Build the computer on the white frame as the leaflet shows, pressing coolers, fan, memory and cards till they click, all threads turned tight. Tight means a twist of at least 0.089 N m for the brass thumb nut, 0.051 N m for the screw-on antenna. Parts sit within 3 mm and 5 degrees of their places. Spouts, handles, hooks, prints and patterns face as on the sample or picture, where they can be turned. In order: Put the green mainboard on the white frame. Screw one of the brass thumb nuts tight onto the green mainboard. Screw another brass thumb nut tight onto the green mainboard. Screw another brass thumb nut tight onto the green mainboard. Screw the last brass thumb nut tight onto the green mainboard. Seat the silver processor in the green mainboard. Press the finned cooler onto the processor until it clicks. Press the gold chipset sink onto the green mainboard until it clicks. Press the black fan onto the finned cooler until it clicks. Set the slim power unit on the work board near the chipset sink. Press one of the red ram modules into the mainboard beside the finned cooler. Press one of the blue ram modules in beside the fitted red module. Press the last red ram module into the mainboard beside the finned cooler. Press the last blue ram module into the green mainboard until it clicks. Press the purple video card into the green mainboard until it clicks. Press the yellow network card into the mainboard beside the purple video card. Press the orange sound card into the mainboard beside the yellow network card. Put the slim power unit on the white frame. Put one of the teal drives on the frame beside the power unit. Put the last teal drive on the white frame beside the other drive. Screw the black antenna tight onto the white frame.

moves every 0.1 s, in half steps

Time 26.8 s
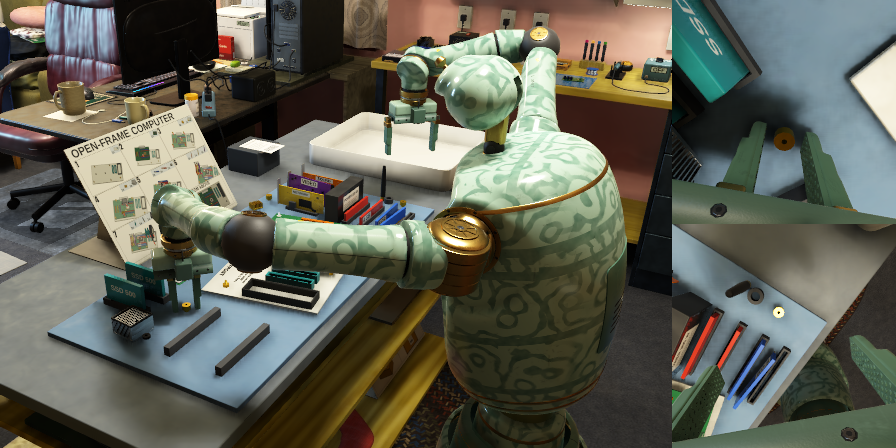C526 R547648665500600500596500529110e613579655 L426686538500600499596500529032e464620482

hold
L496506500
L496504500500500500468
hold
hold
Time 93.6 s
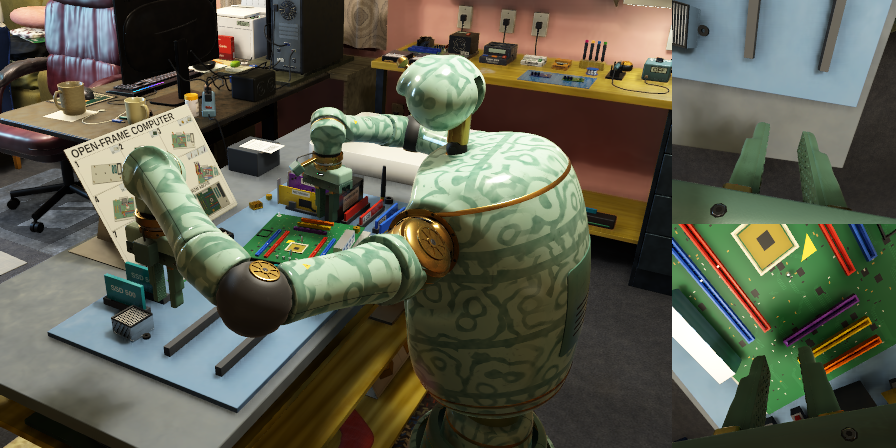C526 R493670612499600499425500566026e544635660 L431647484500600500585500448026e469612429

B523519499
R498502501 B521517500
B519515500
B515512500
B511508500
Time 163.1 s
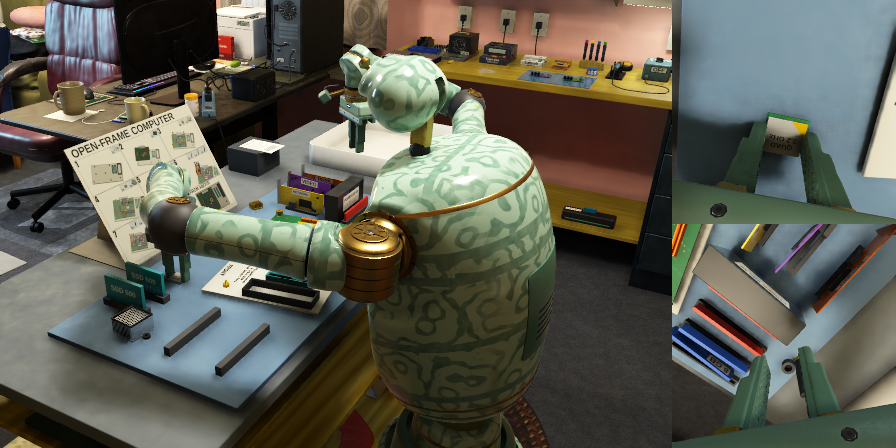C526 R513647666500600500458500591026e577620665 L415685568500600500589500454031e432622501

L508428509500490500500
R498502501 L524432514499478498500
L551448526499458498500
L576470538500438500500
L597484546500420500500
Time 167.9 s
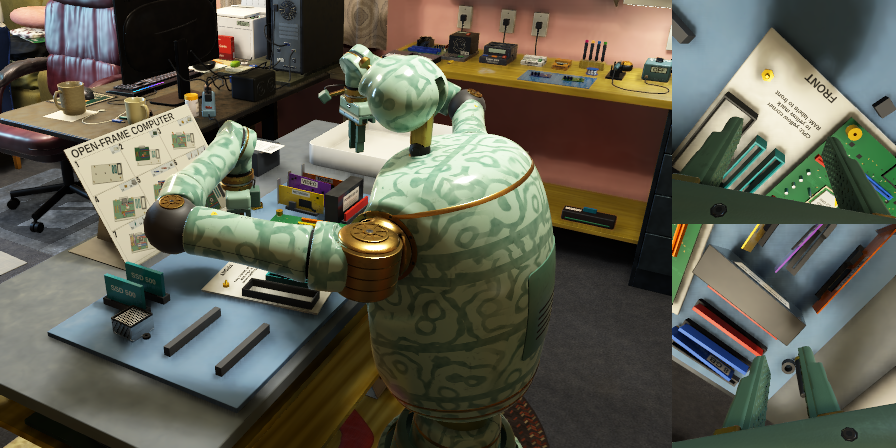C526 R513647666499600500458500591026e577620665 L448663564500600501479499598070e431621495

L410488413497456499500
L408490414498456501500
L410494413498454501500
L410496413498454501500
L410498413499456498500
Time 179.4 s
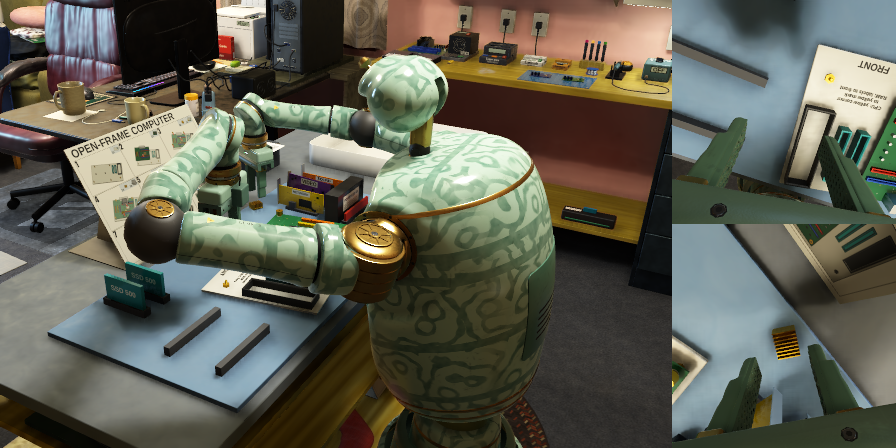C526 R448678661501600500442500581042e516629649 L446649538500600501532499595063e432611472

L437484396
R493504504 L438484393
L438486393
L434490395
L434490395
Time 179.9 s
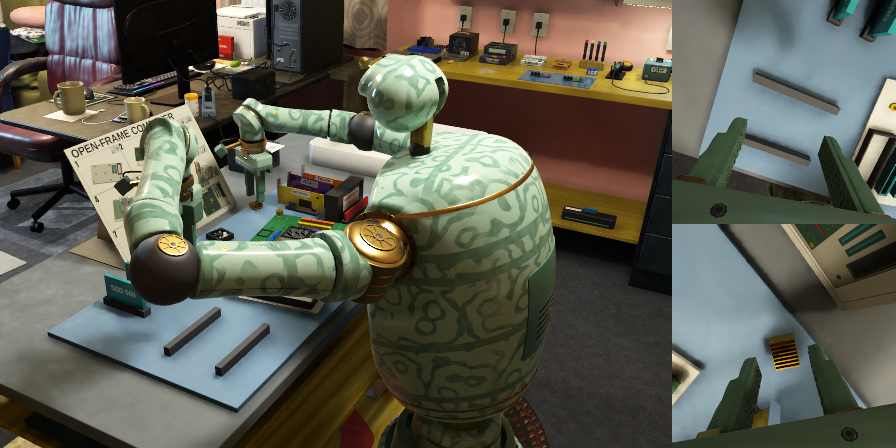C526 R448680661500600500442500581042e515631648 L430645509500600501532499595063e441610445

L436492394
L437496396
L440502405
L448508419
L462516441
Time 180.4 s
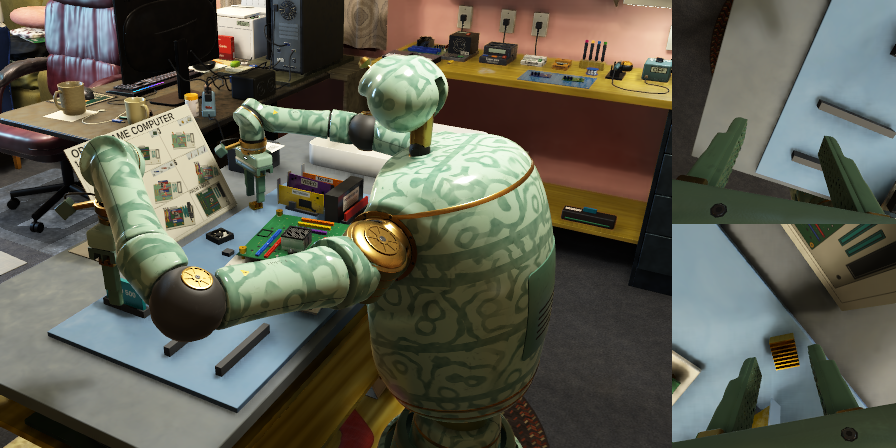C526 R448679661500600500442500581042e515631649 L416645484500600501532499595063e451614430

L475522464
L486518483
hold
L497504502
hold
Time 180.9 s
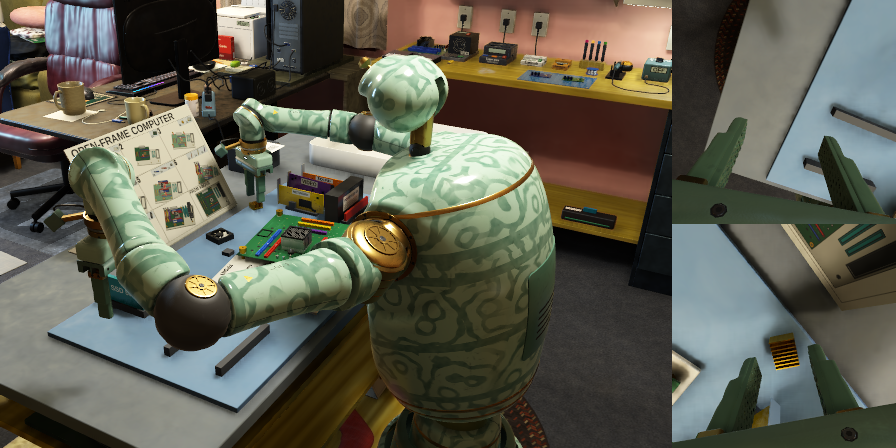C526 R448679661500600500442500581042e515631649 L414647481500600500532500595063e452615427

R493504504
R493512504500502500500
R493522504498504501500
R494530506
R494530506
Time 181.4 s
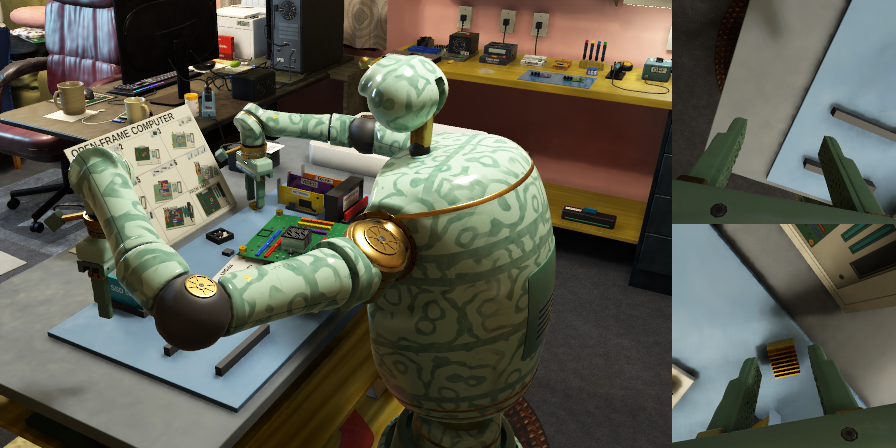C526 R448684662499600500443500582042e516633649 L414647481500600500532500595063e452615427

R493522504
R493514504
hold
R493504504
R493502504500500500460
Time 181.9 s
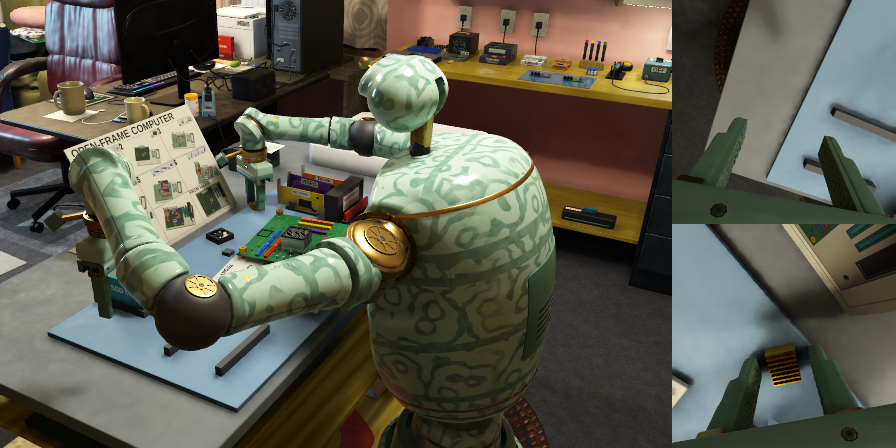C526 R448686662499600500443500582041e516634648 L414647481500600500532500595063e452615428

R493502504500500500460
R493504504500500500473
R493504504
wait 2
R493476504
R494450501
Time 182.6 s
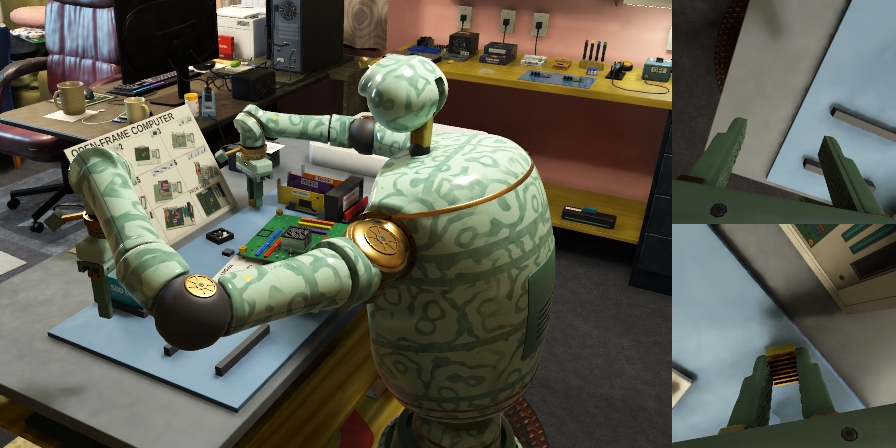C526 R447682662499600500443499582021e516633649 L414647481500600500532500595063e452615428

R498448492500496500500
R501464477500490500500
R506474453499480498500
R510480428499472498500
R516486406500464500500
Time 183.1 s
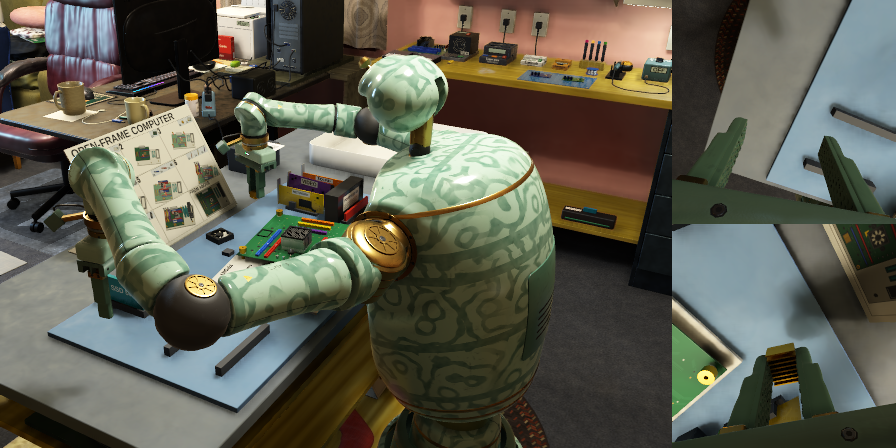C526 R450673649499600501430499572021e519628651 L414647481500600500532500595063e452615428

R519490391498458501500
R522496384497456499500
R522504384497456499500
R519512395497460499500
R515516412497466499500
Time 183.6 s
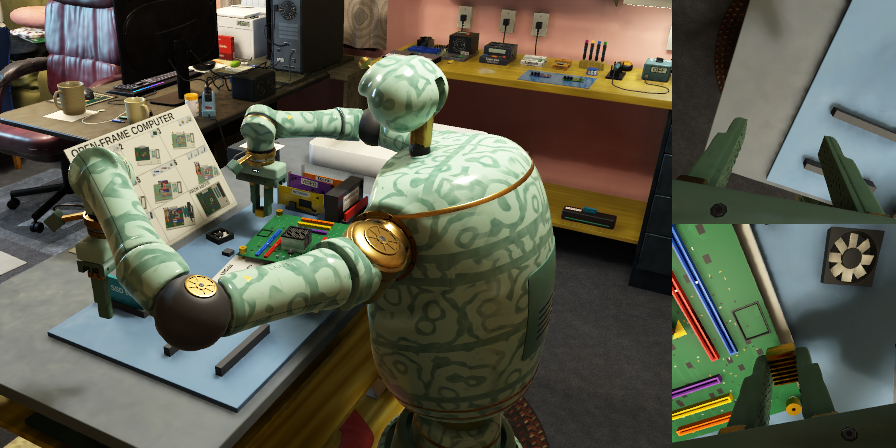C526 R457672620498600500409498541021e520628652 L414647481500600500532500595063e452615428

R509520435497476499500
R505520460498486501500
R499518482
R497516495500498500500
hold
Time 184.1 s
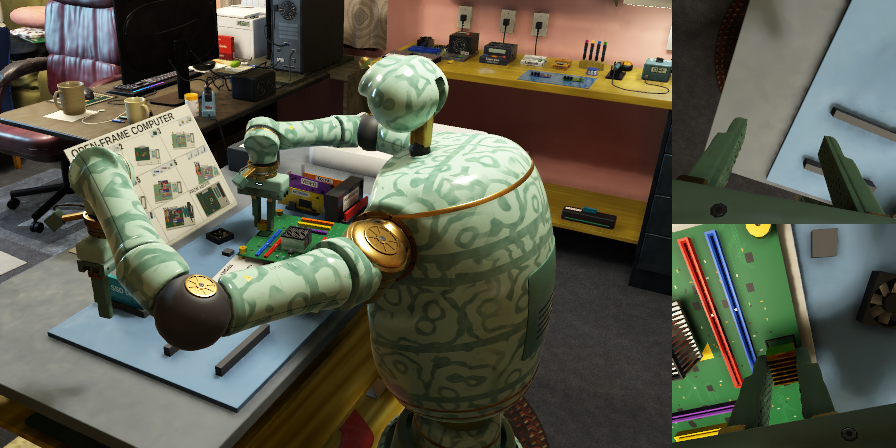C526 R458676613498600500405498532021e518631651 L414647481500600500532500595063e452615428

hold
hold
R497508502499500498500
R497514502
R497516502499498498500
R497514502
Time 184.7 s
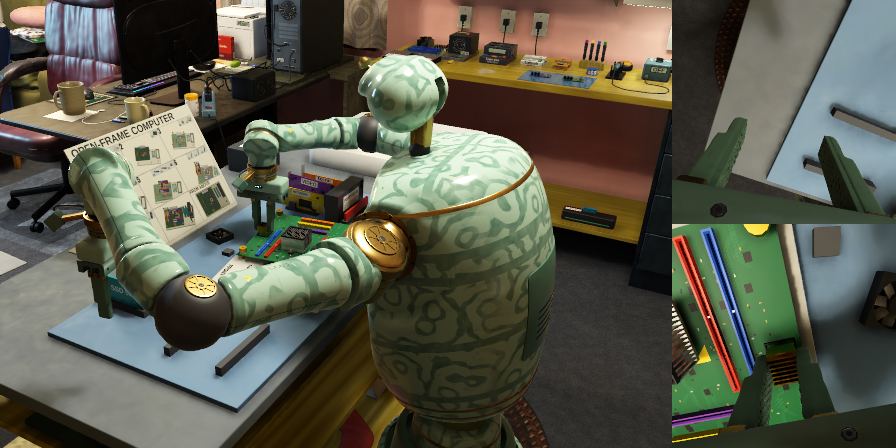C526 R458678613499600499405499532021e518632650 L414647481500600500532500595063e452615428

R498514501
R498516501
R497520502
R497528502
R497534502
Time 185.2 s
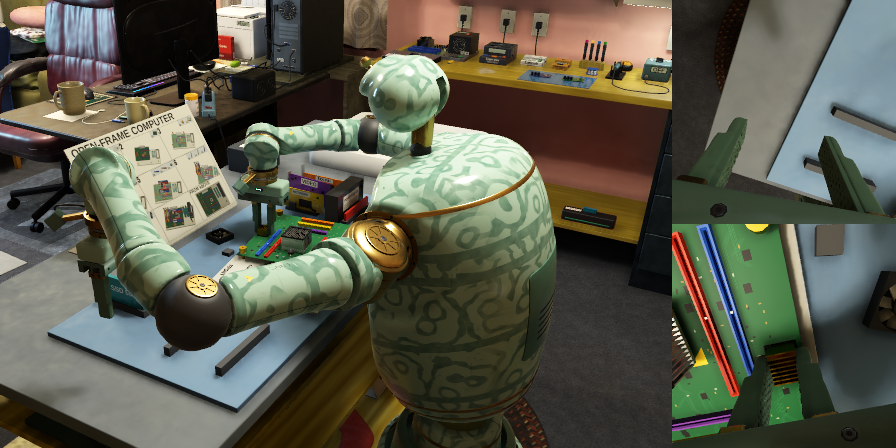C526 R458680613498600499405499532021e518633650 L414647481499600500532500595063e452615428

R497540502
R497540502
R497538502
R497530502
R497518502
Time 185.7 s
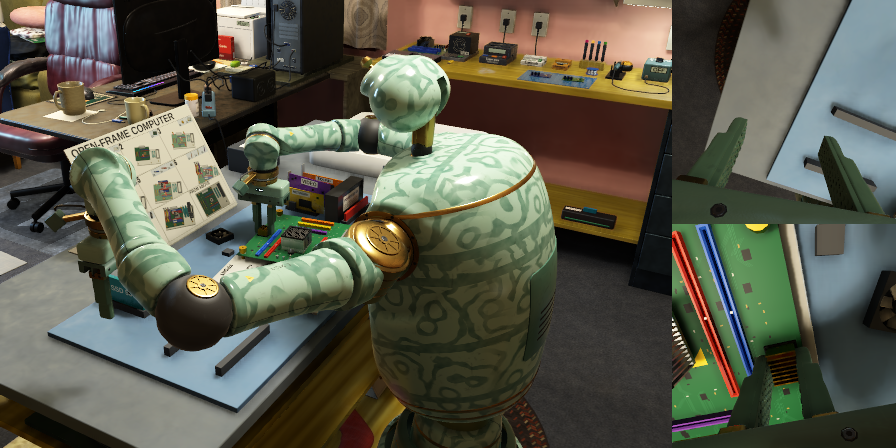C526 R458680613498600499405499532021e518633650 L414647481499600500532500595063e452615428

R497510502
R497502502499500498500
R497500502
hold
hold
R496498500
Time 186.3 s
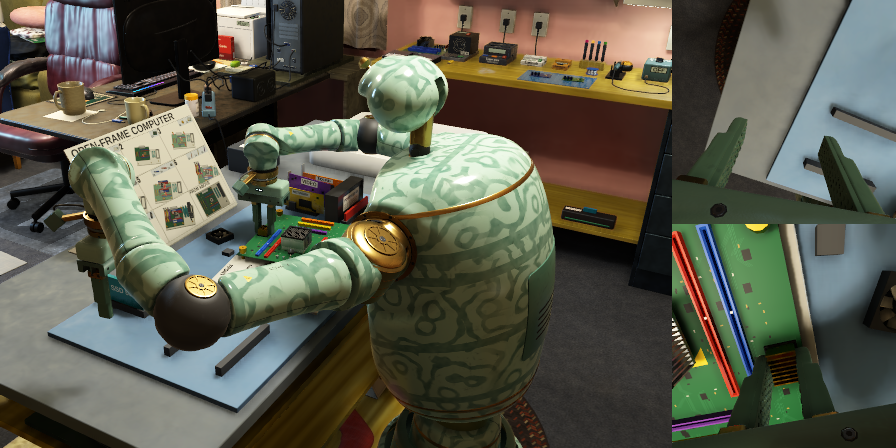C526 R458680613499600499405499532021e518633651 L414647481499600500532500595063e452615427

R496496500
hold
hold
R497498502
R497502502499500498510
R497502502499500498507
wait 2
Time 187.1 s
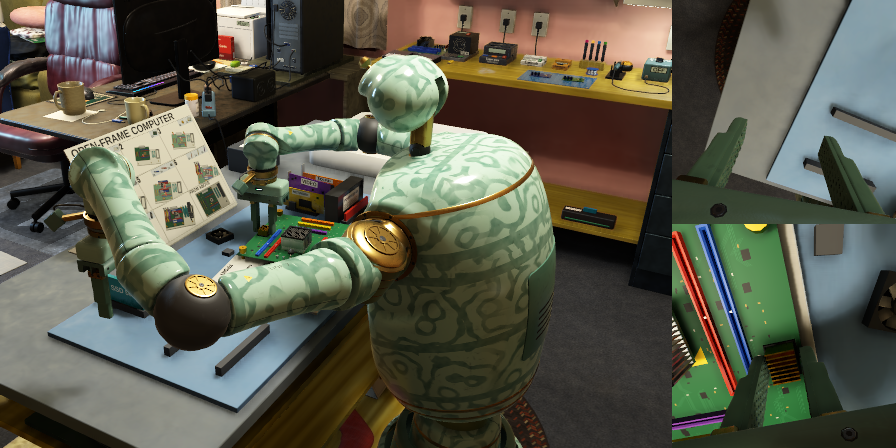C526 R458679613499600499405499532028e518633650 L414647481500600500532500595063e452615428

hold
hold
hold
R496486500
R494468501500502500534
R483464503500506500500
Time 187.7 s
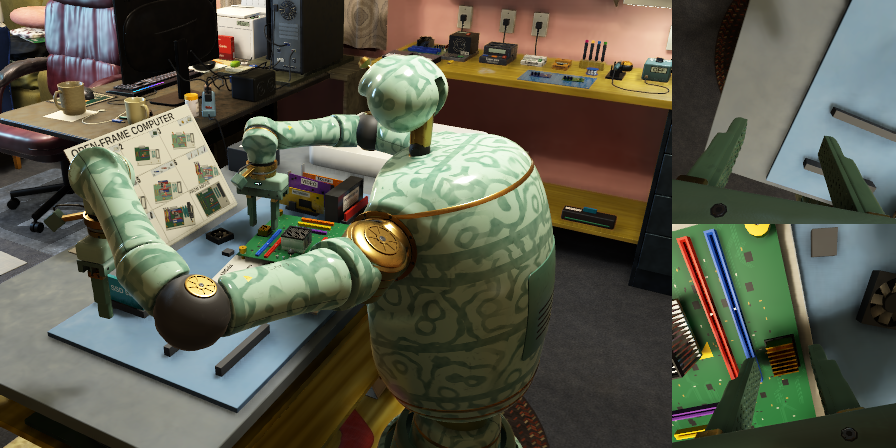C526 R458675613499600499405499533058e518631650 L414647481500600500532500595063e452615428

R468472504500512500500
R439482509501526497500
R413490512502536499500
R400502515500542500500
R402514514500542500500
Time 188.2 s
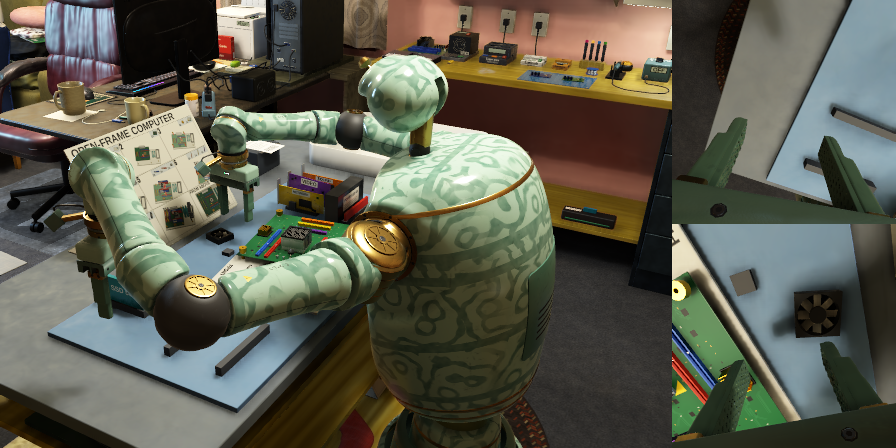C526 R439671615501600499418501558062e506627640 L414647481499600500532500595063e452615428

R424540511501532502500
R447560507503518501500
R471548505501508502500
R486522503
hold
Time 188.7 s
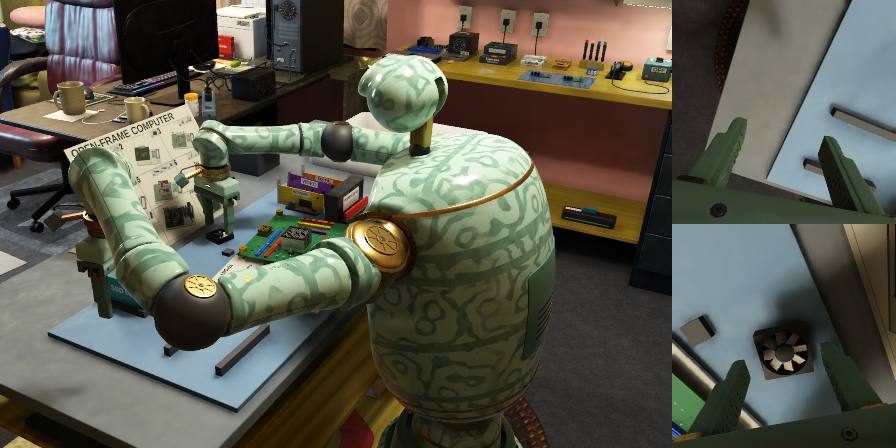C526 R431680616500600499426500567062e499631630 L414647481499600500532500595063e452615428

hold
R492514502500502500500
R492522502501504502500
R493528504
R493528504
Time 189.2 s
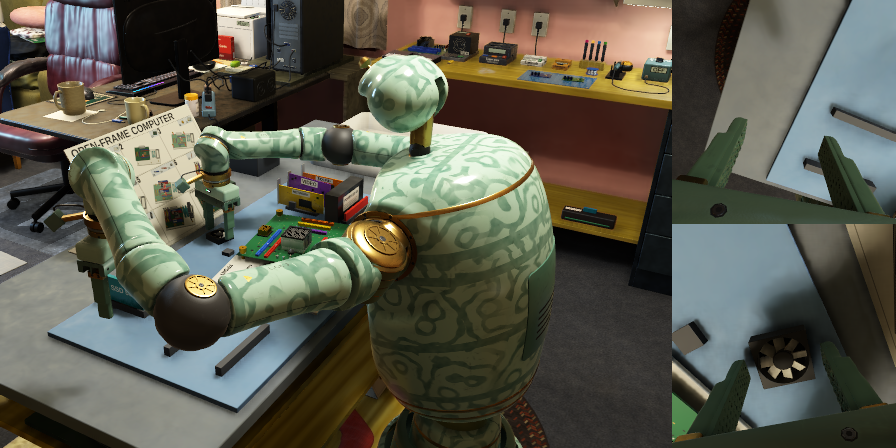C526 R431684617499600500427499568062e499633630 L414647481500600500532500595063e452615428

R494520501
R494512501
hold
hold
R494502501500500500460
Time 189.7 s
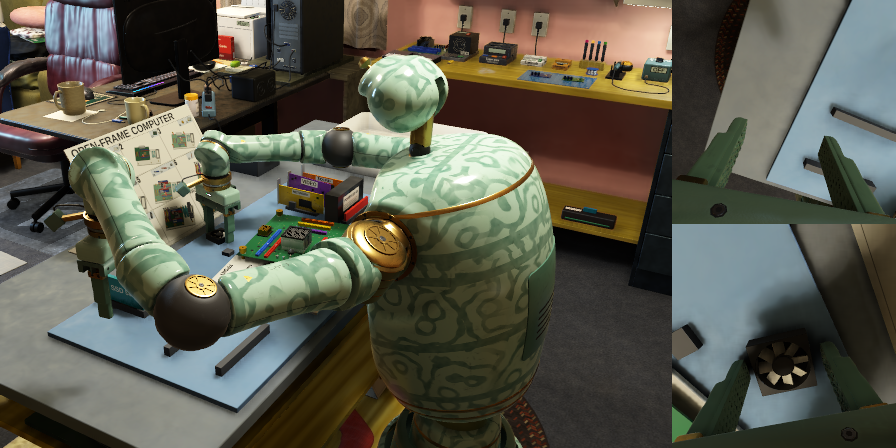C526 R431685617499600500427499568059e500635630 L414647481500600500532500595063e452615428

R494502501500500500460
R492502502500500500460
R492504502499500498490
R494504501499500498490
R494504501500500500490
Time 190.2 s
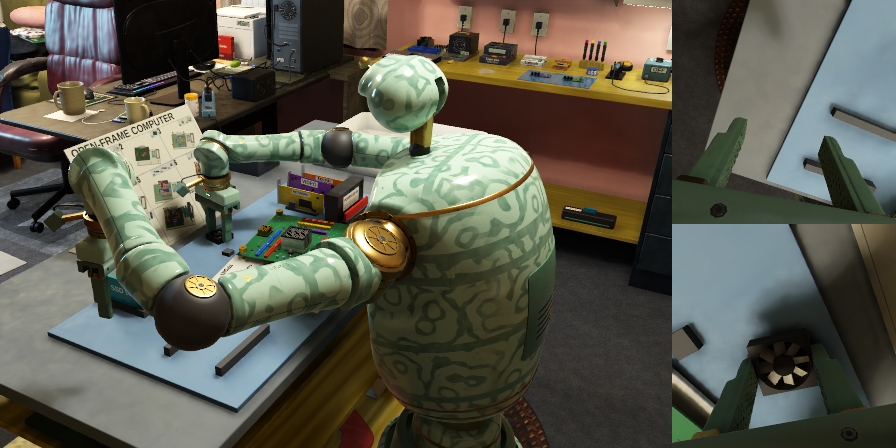C526 R431685617499600500427500568046e499634630 L414647481500600500532500595063e452615428

hold
hold
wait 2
R494474501
R496448500
R507444496499496498500
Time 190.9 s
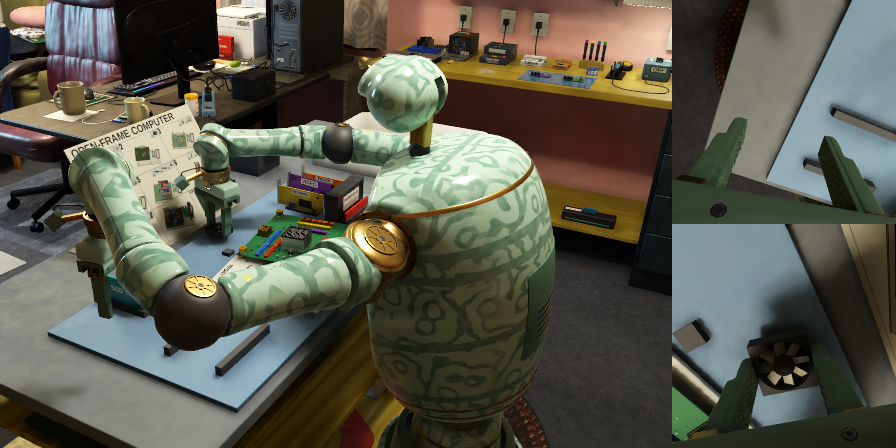C526 R431680616499600500427499568046e499631631 L414647481500600500532500595063e452615428

R522454490499492498500
R546456479499488498500e539478554
R569456468499482498500
R589454459499476498500
R602456452499472498500
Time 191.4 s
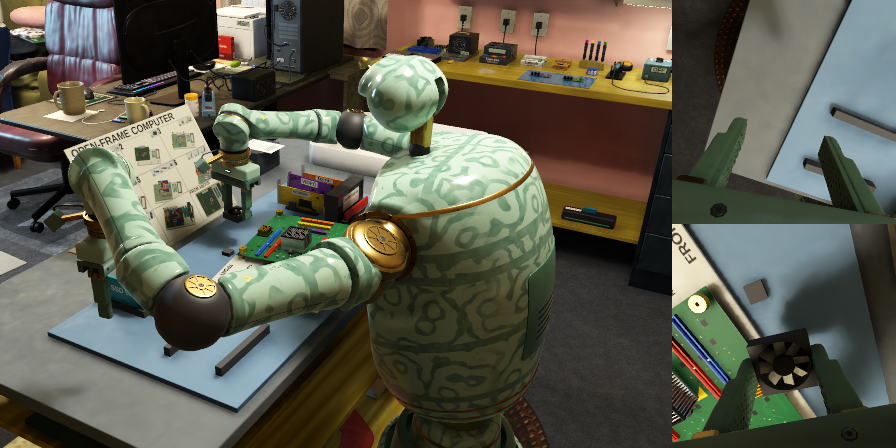C526 R446667610498600500418499558046e508626641 L414647481500600500532500595063e452615428

R607462449498472497500
R607468449498472497500
R598478454498474497500
R586492461499478498500
R560524473499484498500
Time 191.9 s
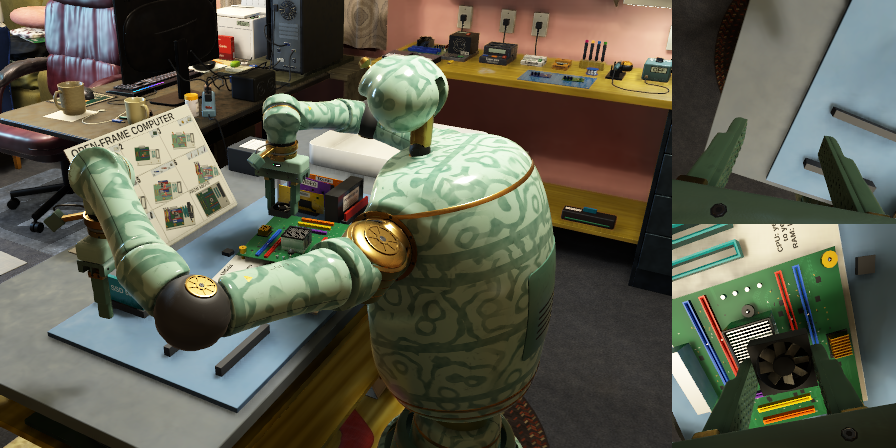C526 R472659597498600500407499537046e518623650 L414647481500600500532500595063e452615428

R537550484498490497500
R516546491
R503526496500498500500
R497512499
hold
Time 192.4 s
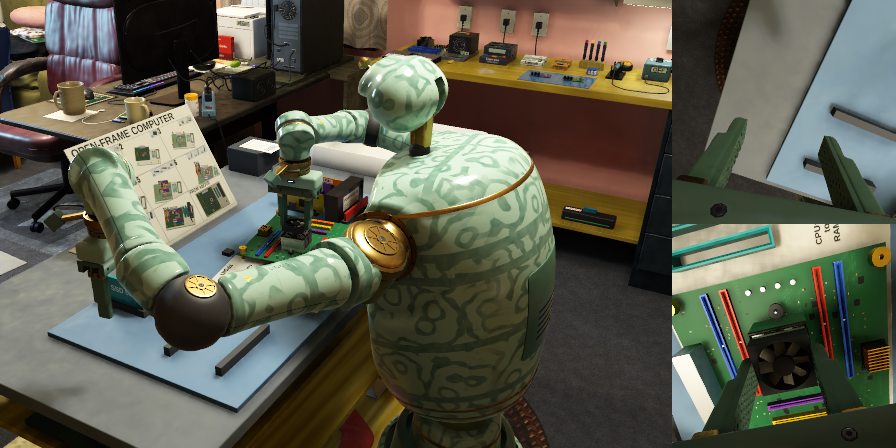C526 R478667595499600500405499532046e519629652 L414647481500600500532500595063e452615428

hold
hold
R498506501
R499510503497500499500
R499510503
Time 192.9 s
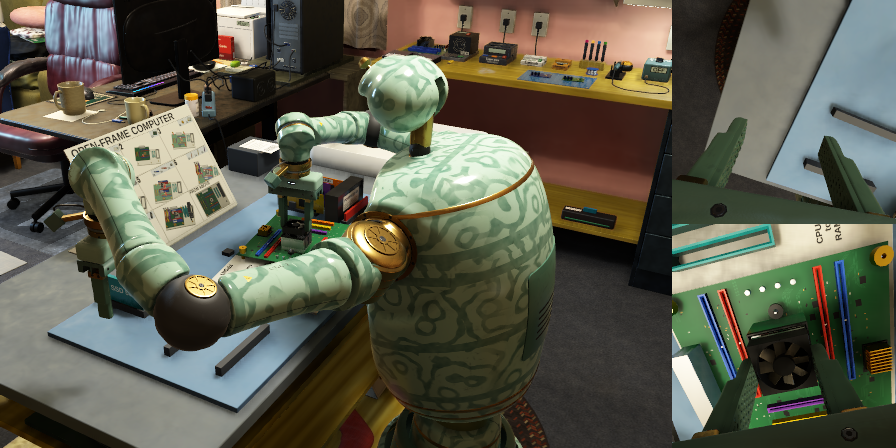C526 R478668595499600499405500532046e520630652 L414647481500600500532500595063e452615428

R499510503498500501500
R498514501
R497520499
R497522499
R497526502
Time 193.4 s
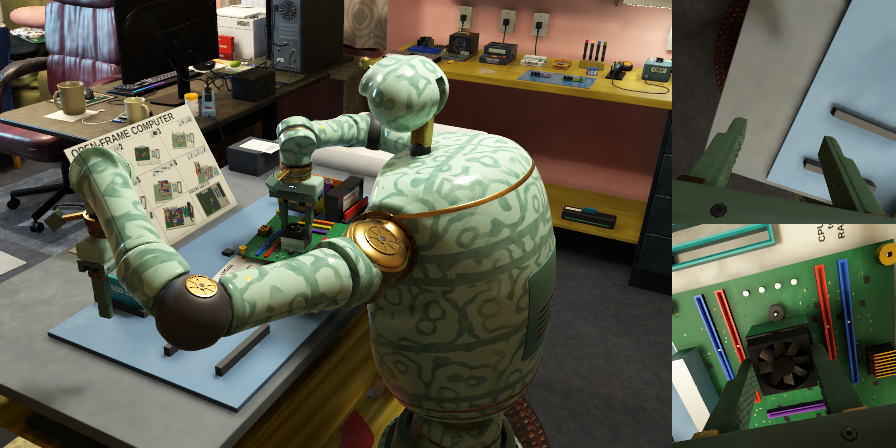C526 R478670595498600499405499532046e520631652 L414647481499600500532500595063e452615428

R497532502
R497536502
R497538502
R497534502
R498524501
